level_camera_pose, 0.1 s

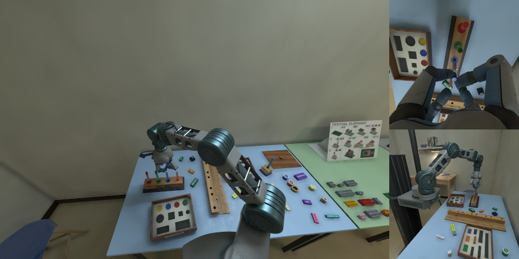R -166 628 452, 0 100 0, 47 0 88, 9, tips 0 -14 157, 21 0 124, 0 14 158, -21 0 125. Base. Camera 1570, 0 61 79, 100 0 0
R458657363500600500547500588009t500500500i500500500m500500500r500500500 B500500500

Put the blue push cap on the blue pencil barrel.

R458658364500600500547500588000t500504499m500493497r499500500
